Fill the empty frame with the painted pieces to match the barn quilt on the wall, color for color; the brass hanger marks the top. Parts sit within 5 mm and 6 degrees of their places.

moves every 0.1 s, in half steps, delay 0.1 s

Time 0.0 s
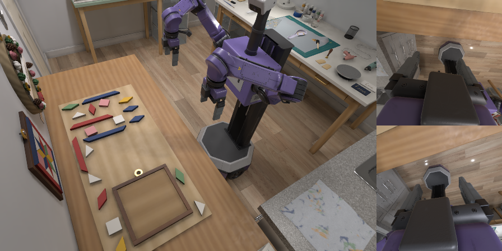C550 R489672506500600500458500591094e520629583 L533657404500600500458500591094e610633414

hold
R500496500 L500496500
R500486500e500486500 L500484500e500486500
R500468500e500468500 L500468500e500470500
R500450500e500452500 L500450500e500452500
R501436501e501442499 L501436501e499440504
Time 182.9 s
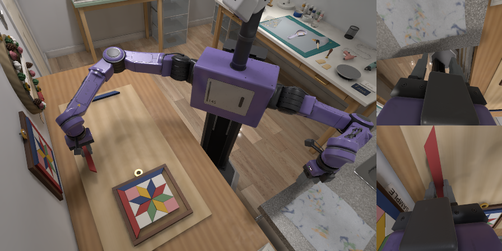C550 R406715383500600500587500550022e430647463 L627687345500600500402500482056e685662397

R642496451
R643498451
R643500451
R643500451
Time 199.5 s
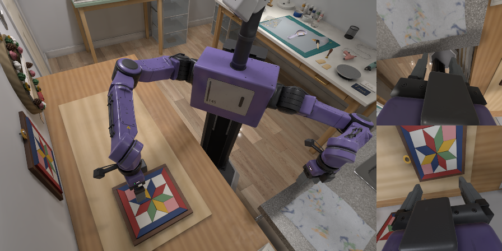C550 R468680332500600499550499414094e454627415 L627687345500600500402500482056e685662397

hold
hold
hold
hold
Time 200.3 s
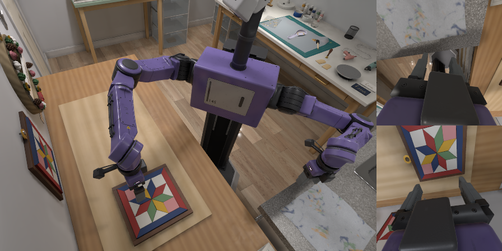C550 R468680332500600500550500414094e454627415 L627687345500600500402500482056e685662397

done
